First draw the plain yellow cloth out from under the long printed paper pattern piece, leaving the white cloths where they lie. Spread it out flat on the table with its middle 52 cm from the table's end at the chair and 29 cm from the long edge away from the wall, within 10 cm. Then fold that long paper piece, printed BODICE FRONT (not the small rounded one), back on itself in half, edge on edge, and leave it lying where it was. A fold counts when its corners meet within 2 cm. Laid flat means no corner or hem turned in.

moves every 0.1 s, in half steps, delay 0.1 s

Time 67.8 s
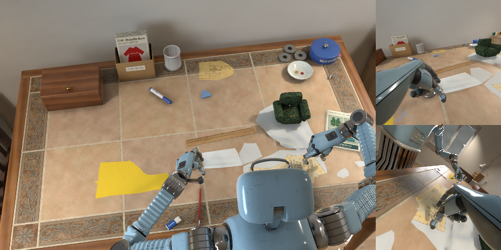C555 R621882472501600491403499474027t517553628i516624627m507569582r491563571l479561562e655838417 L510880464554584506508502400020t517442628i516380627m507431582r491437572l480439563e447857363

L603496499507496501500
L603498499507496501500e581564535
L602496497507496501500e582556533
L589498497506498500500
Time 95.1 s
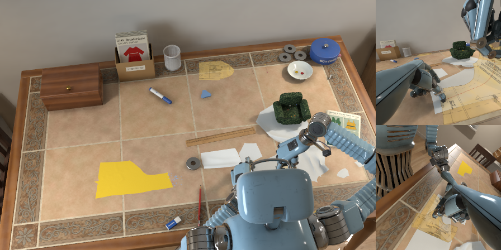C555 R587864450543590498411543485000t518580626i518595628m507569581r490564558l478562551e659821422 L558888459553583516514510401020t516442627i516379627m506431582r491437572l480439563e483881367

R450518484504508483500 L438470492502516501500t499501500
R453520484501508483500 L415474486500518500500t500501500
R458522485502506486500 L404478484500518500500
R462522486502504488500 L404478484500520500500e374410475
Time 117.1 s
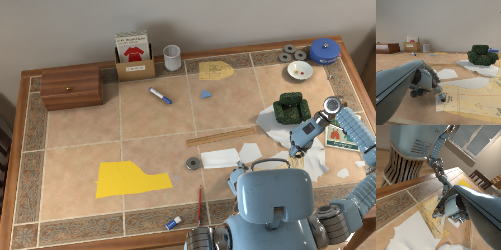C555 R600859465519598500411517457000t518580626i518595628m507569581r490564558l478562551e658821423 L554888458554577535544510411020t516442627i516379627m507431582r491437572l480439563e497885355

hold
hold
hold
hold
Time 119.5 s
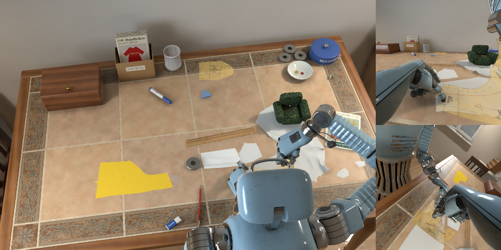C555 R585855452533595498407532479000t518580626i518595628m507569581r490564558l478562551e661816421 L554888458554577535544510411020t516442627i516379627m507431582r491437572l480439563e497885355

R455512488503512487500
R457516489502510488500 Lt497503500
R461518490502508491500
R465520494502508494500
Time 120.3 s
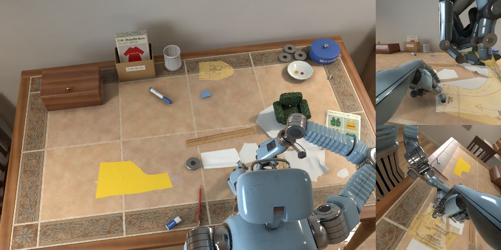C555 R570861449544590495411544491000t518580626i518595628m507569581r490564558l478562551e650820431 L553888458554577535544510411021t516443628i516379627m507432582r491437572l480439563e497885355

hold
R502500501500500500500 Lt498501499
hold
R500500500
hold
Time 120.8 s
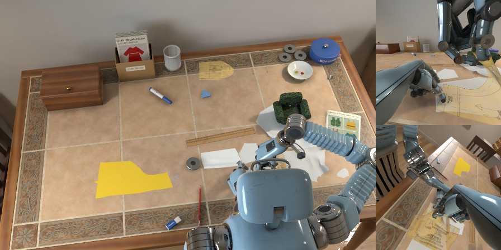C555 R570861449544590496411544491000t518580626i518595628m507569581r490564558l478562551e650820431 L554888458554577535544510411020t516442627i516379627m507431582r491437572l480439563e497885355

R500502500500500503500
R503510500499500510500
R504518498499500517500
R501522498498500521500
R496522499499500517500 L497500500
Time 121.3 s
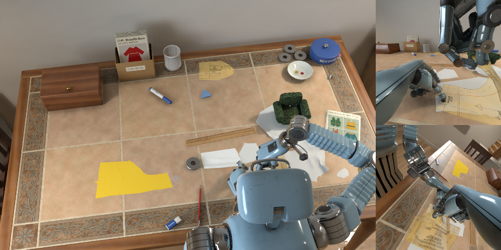C555 R570864449536593495407535491000t518580626i518595628m507569581r490564558l478562551e655823426 L554888458554577535543510410020t516442627i516379627m507431582r491437572l480439563e497885355

R496516499499500510500 L493492499
R493512499500500500500 L483484499500502503500
R486514498502500488500 L471484497500508503500t499501500
R475522495502500479500 L456488497500514503500t500501500e427484506
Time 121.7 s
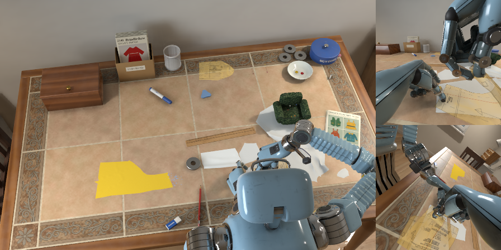C555 R569868449532595495405531491000t518580626i518595628m507569581r490564558l478562551e653825426 L551886457554577534542510410020t516442627i516379627m507431582r491437572l480439563e493884356

R470528493502500470500 L431484494500524506500e383468508
R470532493503500466500 L413480492499532507500e349442505
R471534494506500465500 L404480489498534509500t499500500e336416502
R473534495506500468500 L405478488498534509500
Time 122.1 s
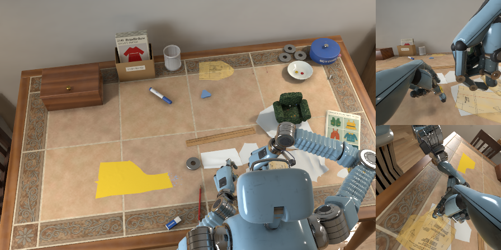C555 R564874448552585496415552491000t518580626i518595628m507569581r490564558l478562551e640826437 L535883456555580523524511404020t517442628i516379627m507431582r491437572l480439563e463872357

R477534496503500471500 L410478489498534509500
R483532496504498474500 L417478493498532506500
R490526497504498480500 L440484494499522504500
R494518498503500487500 L464490496500512503500
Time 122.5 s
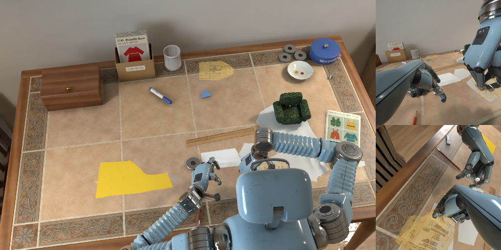C555 R560881447570572498428569492000t518580626i518595628m507569581r490564558l478562551e627828443 L517879453554583509499511401020t517442628i516379627m507431582r491437572l480439563e438846356

R498510499 L486498498
hold
L500500500
hold
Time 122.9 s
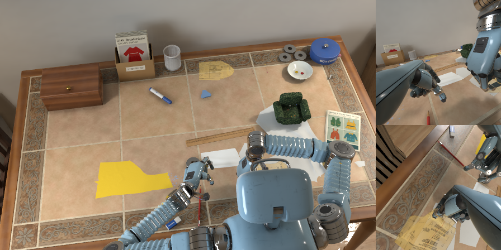C555 R560883447572569499431572493000t518580626i518594628m507569581r490564558l478562551e625828443 L514879453554584507496511401020t517442628i516379627m507431582r491437572l480439563e436842356

hold
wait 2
R500500500500498500500 L510500513498512499500
R500500497502496501500 L518502528498524499500
R500500500502494501500 L520500541500530497500
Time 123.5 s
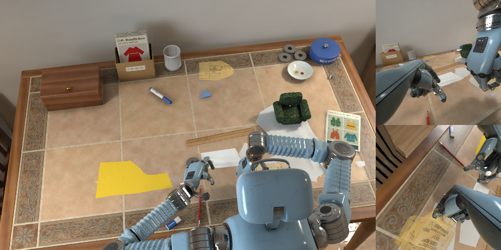C555 R560883447572569499431572493000t518580626i518594628m507569581r490564558l478562551e625828443 L515879454555584505492510401020t517442628i516379627m507431582r491437572l480439563e436841358

R501498498504492501500 L521498544500532497500
R500498497504492501500 L517496538501528498500
R501500498502492501500 L518496531501524498500
R501500498502494501500 L518498528500522497500
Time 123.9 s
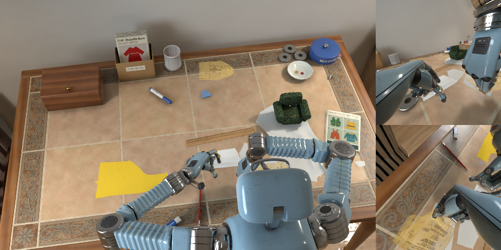C555 R560883447571570506431572491000t518580626i518594628m507569581r490564558l478562551e626828443 L520879462556583491469511406020t517442628i516379627m507431582r491437572l480439563e433824380

R501500498502496501500 L518498528500518497500
R501500498502496501500 L516500524500512497500
L502498520500510500500e538406582
R498498499502498501500 L492496519500510503500e537418565
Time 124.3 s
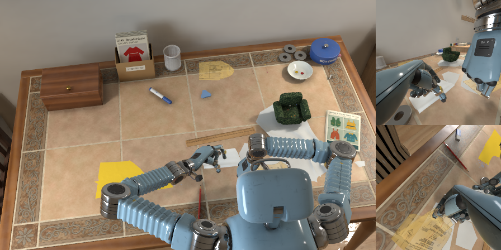C555 R560883447571570509431571489000t518580626i518594628m507569581r490564558l478562551e626828443 L524879467556581484458512410020t517442628i516379627m507431582r491437572l480439563e437809395

R498498499502498501500 L496496520500510503500e534448550
R500500497502496501500 L507500516499512502500
L517500523500520500500
R503500500500498500500 L528502532500530500500
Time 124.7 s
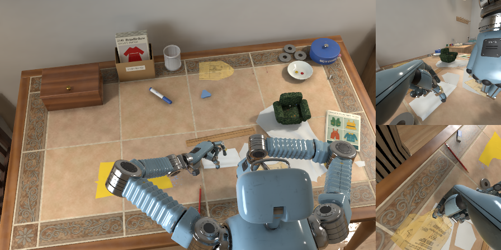C555 R560883447570571511430571488000t518580626i518594628m507569581r490564558l478562551e626828443 L524878471554581479449512415020t517442628i516379627m507431582r491437572l480439563e447795411

R502500501500498500500 L538502532498534499500
R500500500 L548502527498534499500
L557502517500534500500e561520552
L563504509499534502500e553528540
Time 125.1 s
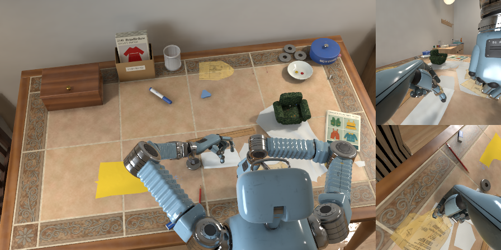C555 R560883447570571512431571488000t518580626i518594628m507569581r490564558l478562551e626828443 L533879477548581465429512431020t517442628i516379627m507431582r491437572l480439563e463795425

L566506506497534500500
L566506506498534499500
L569506506500534497500e572538532
L569506506498532499500e573548528
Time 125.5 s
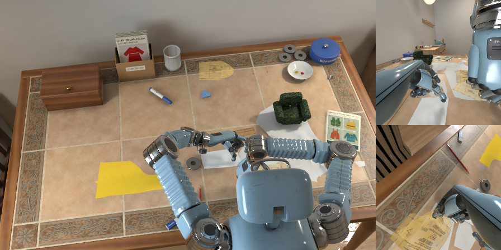C555 R560883447570571512431571488000t518580626i518594628m507569581r490564558l478562551e626828443 L547880478537580453413512452020t517442628i516379627m507431582r491437572l480439563e478803433

L567506504498532499500
L564506502500532500500
L555512491500524500500
L544518479501512498500
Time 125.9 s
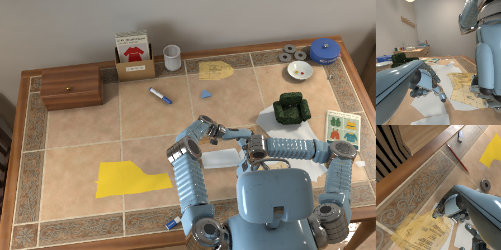C555 R560883447570571512431571488000t518580626i518594628m507569581r490564558l478562551e626828443 L561881478525579444404512474020t517442628i516379627m507431582r491437572l480439563e496814437

L529522472501504498500
L522522471
L514522478
L509520484
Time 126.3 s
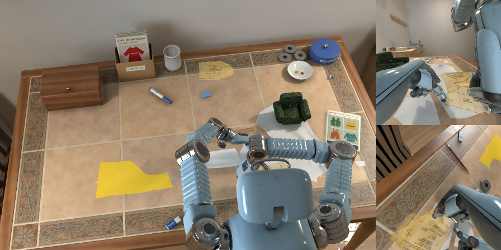C555 R560883447570571512431571488000t518580626i518594628m507569581r490564558l478562551e626828443 L567886472523579443403512478020t517442628i516379627m507431582r491437572l480439563e496815437

L505512491
hold
hold
L498502499
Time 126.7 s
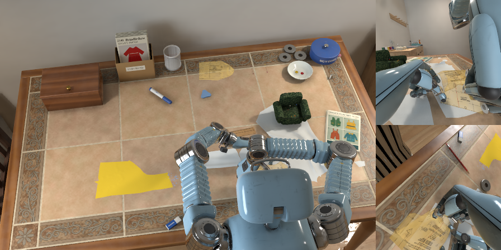C555 R560883447570571512431571488000t518580626i518594628m507569581r490564558l478562551e626828443 L568888470523579443403512478020t517442628i516379627m507431582r491437572l480439563e496815437

hold
R500498500502496501500 L498502499500496500500t498500500
R500500500503492503500 L497502500498492499500
R499500502502490504500 L496502502498486499500
R497500500502486504500 L495504503498482499500
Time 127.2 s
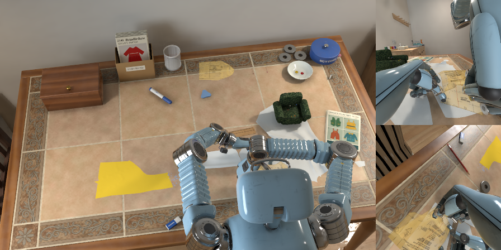C555 R560883447568572516430570485000t518580626i518594628m507569581r490564558l478562551e627828442 L567888471526579444405512472020t517442628i516379627m507431582r491437572l480439563e493814437

R497500500502484504500 L495504503498480499500
R499500502503482505500 L495504503498480499500
R499500502505482504500 L495504503498480499500t497501500
R499500502505482504500 L493504502498480499500
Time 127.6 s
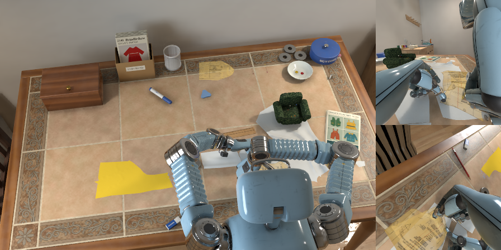C555 R559883448563573527430568477000t518580626i518594628m507569581r490564558l478562551e628828442 L567888472535578448410512458020t517442628i516379627m507431582r491437572l480439563e486812436

R499498502502486504500 L493504502498482499500
R500498500502490504500 L496504502498486499500t497501499e484494494
R500500500502494501500 L497504500500492500500
hold
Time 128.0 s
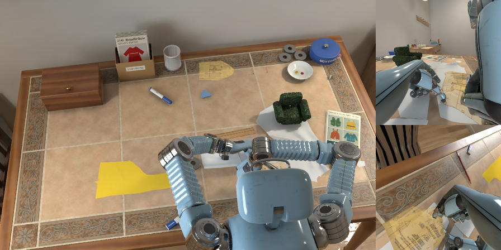C555 R559883449558574533431567473000t518580626i518594628m507569581r490564558l478562551e629828441 L566888472540577450415512449020t517442627i516379627m507431582r491437572l480439563e483810435

hold
hold
hold
R496500499502498501500
R491500498503496503500 Lt496502500
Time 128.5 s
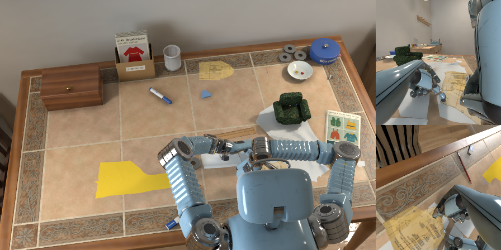C555 R558883449558574534431567473000t518580626i518594628m507569581r490564558l478562551e629828442 L566888472540577450415512449020t517442627i516379627m507431582r491437572l480439563e483810435

R490500497504496501500
R488500495504496501500
R488500495504496501500
R493500496503496503500
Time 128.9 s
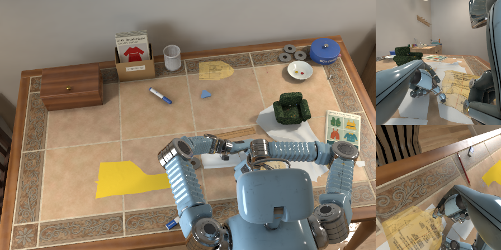C555 R556883448556573538431567473000t518580626i518594628m507569581r490564558l478562551e627828442 L566888472540577450415512449020t516442628i516379627m507431582r491437572l480439563e483810435

R497500497502498501500
hold
Lt497502499
hold
Ri501491497m500499497
Rt498504499i500496498r500500502l501500502
Rt498497500i499505499m500499499r500499509l502499507
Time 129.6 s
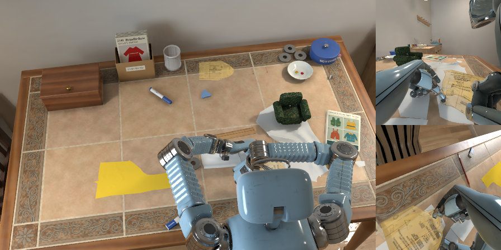C555 R555883448556574539431567472000t518580626i518594628m507569581r490564558l478562551e627828442 L566888472540577450415512449020t516442627i516379627m507431582r491437572l480439563e483810435

Rt498492501i498511500m500500501r500499508l501499506
Rt498492500i498513500r500499510l501499508
Ri499508500l501500505
Rt499498500r500499504l501499504
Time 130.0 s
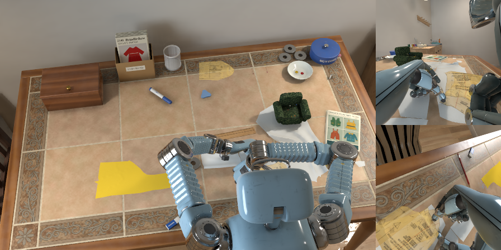C555 R555883448556574539431567472001t517571627i517606627m507570582r490563568l479561560e627828442 L566888472540577450415512449020t516442627i516379627m507431582r491437572l480439563e483810435

Rr500501502l501500502
Lt496502499
hold
Rt500506498
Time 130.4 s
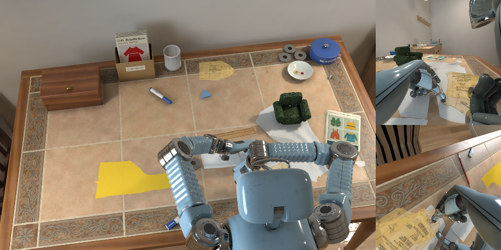C555 R555883448556574539431567472002t517570627i517607627m507570582r491563571l479560563e627828442 L566888472540577450415512449020t516442627i516379627m507431582r491437572l480439563e483810435

Rt499502499
R495498496t499499501i500511500
R486494483499502504500t499483501i499517500
R482482472498504509500
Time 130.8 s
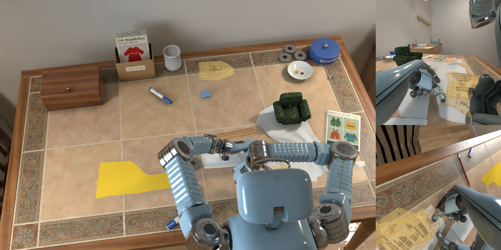C555 R554883447555574539431566473004t517571627i517612627m506569582r491563571l479561563e627829442 L566888472540577450415512449020t516442627i516379627m507431582r491437572l480439563e483810435

R489462464495506512500i500507500
R499450467494508513500
R511458481494512513500 Lt497503499
R521474497494520513500t499499500
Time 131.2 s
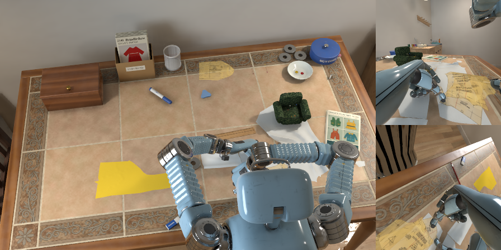C555 R552875440550580534423559475024t517556628i516623627m506569582r491563571l479561563e631827441 L566888472540577450415512449020t516442627i516379627m507431582r491437572l480439563e483810435

R529486509494526516500
R534494513494528516500
R535496514494530516500
R534496516493530518500
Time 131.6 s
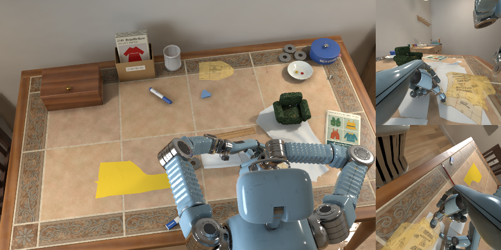C555 R558872441545587521413548488024t517555628i516623627m506569582r491563571l479561563e644827433 L566888472540577450415512449020t516442627i516379627m507431582r491437572l480439563e483810435

R534496516493530518500
R535496514494530516500
R535496514494530516500 Lt497504500
R535496514493530518500
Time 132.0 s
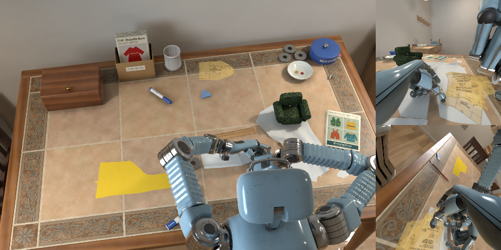C555 R566871443536593507407536507024t517555628i516623627m506569582r491563571l479561563e657825422 L566888472540577450415512449020t516442627i516379627m507431582r491437572l480439563e483810435

R535496514493530518500
R532496514494530516500
R531496513496528515500 Lt497502499
R526498509497520513500e529476459
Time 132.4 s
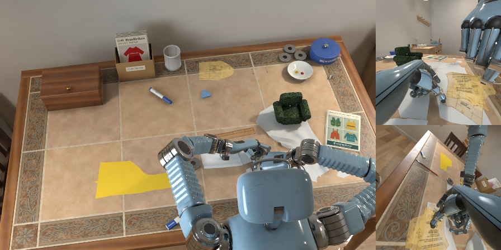C555 R572871446524597496407524527024t517555628i516623627m506569582r491563571l479561563e667821411 L566888472540577450415512449022t516444628i516379627m507432582r491437572l480439563e483810435

R515500504498510506500e518482479 Lt497501499
hold
hold
hold
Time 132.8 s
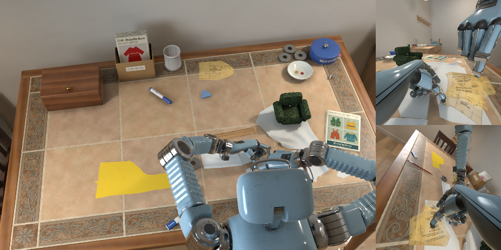C555 R575871447519598493408521533024t517555628i516623627m506569582r491563571l479561563e669819408 L566888472540577450415512449021t516443627i516379627m507431582r491437572l480439563e482810435

R498496499 L500500500
R498486499e500490497 L500488500501500498500e491502492
R500470500502500501500e498478493 L500472500e489492485
R500456500e498468493 L497454500t499501500e491476482
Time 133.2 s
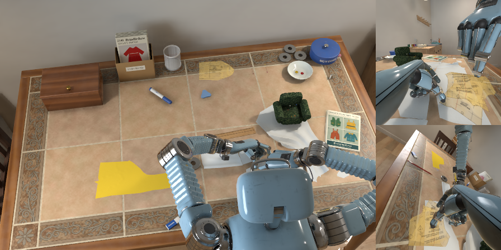C555 R575869447519598493408521533024t517555628i516623627m506569582r491563571l479561563e669818408 L566888472540577450415512449020t516442627i516379627m506431582r491437572l480439563e482810434

R500446497e497460495 L498446499t500501500e493466484
R500450500e497460497 L499450502t501500500e496466486
R500462500e497468497 L500460500e500472487
R500466500e495472496 L501466498e502474488
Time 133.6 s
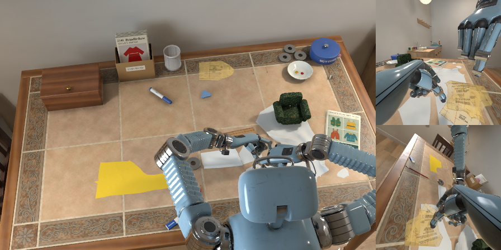C555 R575858447519598493408520533024t517555628i516623627m506569582r491563571l479561563e668808407 L566876472540577451415512449021t517443628i516379627m507431582r491437572l480439563e480802430

R500464500e497470495 L500464500t499500500e503474490
R500464497e497468495 L498466499e503474490
R498466499e495468496 L501464498e503474490
R500466500e495470496 L501468498e503478490
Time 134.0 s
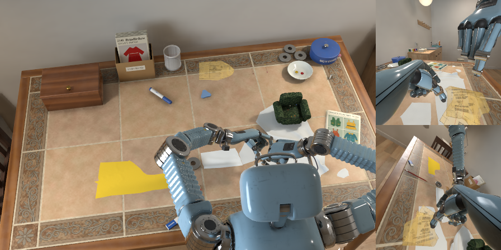C555 R575850447519598493408520533024t517555628i516623627m506569582r491563571l479561563e667801406 L566868472541577451415512449021t517442628i516379627m507431582r491437572l480439563e481796428

R500474500e495474496 L500476500e506484490
Re495486496 Le505496491
hold
hold
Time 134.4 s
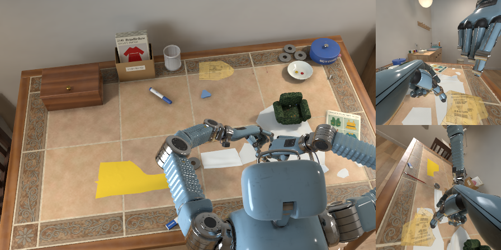C555 R575846447519598493408520533024t517555628i516623627m506569582r491563571l479561563e667798405 L566864472540577451415512449021t517442628i516379627m507431582r491437572l480439563e482795426

L500498500
hold
R501500498500502500500t500496500i500503500 L498498499500498500500
R507508501500510500500 L493508496500488500500
